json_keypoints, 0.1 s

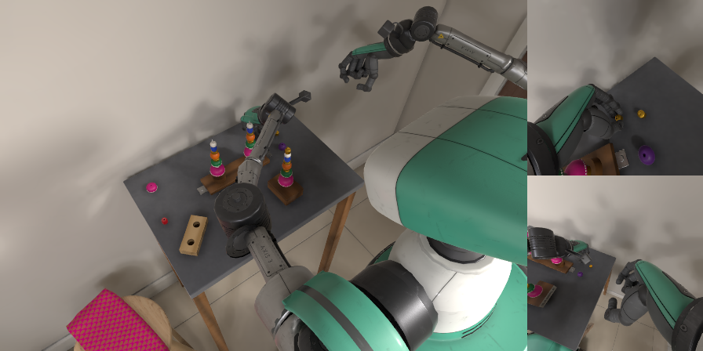R 515 -275 208, -12 41 -90, 99 0 -14, 17, tips 17 24 106, 17 69 108, 7 44 74, -10 40 66, -21 39 60. L 667 -88 17, 1 0 -100, -100 0 -1, 8, tips 15 -33 125, 24 -56 126, 6 -57 125, -10 -40 66, -21 -39 59. Base. Camera 39 348 841, 48 -34 -81, -59 -81 -1
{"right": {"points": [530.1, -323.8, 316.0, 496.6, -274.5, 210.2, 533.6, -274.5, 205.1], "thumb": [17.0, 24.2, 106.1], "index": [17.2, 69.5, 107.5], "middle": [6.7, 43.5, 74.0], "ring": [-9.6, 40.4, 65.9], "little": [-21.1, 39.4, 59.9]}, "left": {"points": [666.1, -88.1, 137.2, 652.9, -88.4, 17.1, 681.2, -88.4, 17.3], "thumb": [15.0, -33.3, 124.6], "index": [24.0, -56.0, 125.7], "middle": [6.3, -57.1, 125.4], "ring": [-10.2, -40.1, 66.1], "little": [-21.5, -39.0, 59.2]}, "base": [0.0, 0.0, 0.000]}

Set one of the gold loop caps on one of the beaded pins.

{"right": {"points": [530.1, -323.8, 316.0, 496.8, -274.4, 210.2, 533.6, -274.5, 205.1], "thumb": [16.9, 24.2, 106.1], "index": [16.4, 69.8, 107.5], "middle": [6.7, 43.5, 73.5], "ring": [-9.7, 40.4, 65.6], "little": [-20.9, 39.5, 60.0]}, "left": {"points": [665.3, -88.1, 141.7, 656.3, -88.3, 21.7, 676.3, -88.3, 21.8], "thumb": [16.0, -40.9, 122.8], "index": [23.4, -52.9, 125.1], "middle": [6.1, -56.4, 124.4], "ring": [-10.2, -40.1, 63.1], "little": [-20.5, -39.1, 56.2]}, "base": [0.2, 0.0, 0.000]}
